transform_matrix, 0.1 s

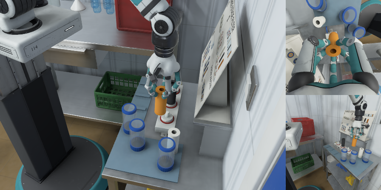R 628 67 242, 0 0 -100, -71 70 0, 36, tips 0 -28 146, 25 -9 146, 14 20 147, -15 21 146, -24 -8 146. Base. Camera 920 -559 807, -39 66 -65, 86 50 -1
matrix: -0.699 -0.715 -0.003 0.628 -0.715 0.699 -0.004 0.067 0.005 0.000 -1.000 0.242; gripper: 0.036; thumb: 0.000 -0.028 0.146; index: 0.025 -0.009 0.146; middle: 0.014 0.020 0.147; ring: -0.015 0.021 0.146; little: -0.024 -0.008 0.146
base: 0.000 0.000 0.000

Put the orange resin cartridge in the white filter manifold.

matrix: -0.644 -0.765 0.001 0.626 -0.765 0.644 -0.001 0.113 0.000 -0.002 -1.000 0.233; gripper: 0.021; thumb: 0.000 -0.017 0.142; index: 0.012 -0.004 0.140; middle: 0.005 0.007 0.140; ring: -0.007 0.010 0.139; little: -0.008 -0.003 0.139
